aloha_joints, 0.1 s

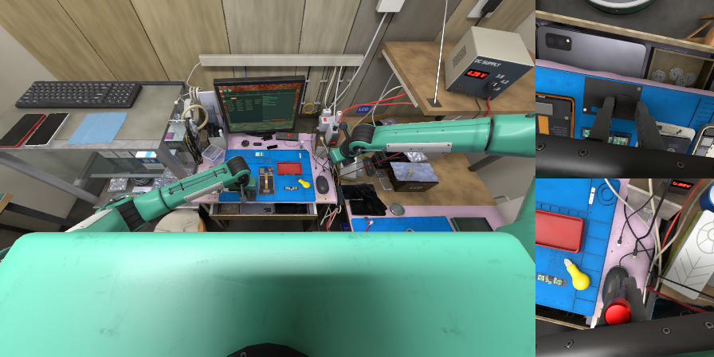R joints 90 53 -124 108 -115 46 -135, 557 -278 139, 24 10 -96, 38 -92 0, 6. L joints 34 28 -68 100 42 -89 62, 466 104 21, 0 1 -100, 0 100 1, 27. Torso joints 741. Base. Head 0 60. Camera 122 -1 765, 50 0 -87, 0 -100 0
[0.596, 0.495, -1.187, 1.738, 0.727, -1.546, 1.089, 0.24, 1.567, 0.917, -2.156, 1.894, -2.003, 0.811, -2.360, 0.05, 0.741, 0.000, 0.000, 0.000, -0.001, 1.049]

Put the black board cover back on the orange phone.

[0.591, 0.492, -1.189, 1.728, 0.721, -1.536, 1.086, 0.24, 1.567, 0.918, -2.156, 1.894, -2.003, 0.811, -2.360, 0.00, 0.741, 0.000, 0.000, 0.000, -0.001, 1.049]
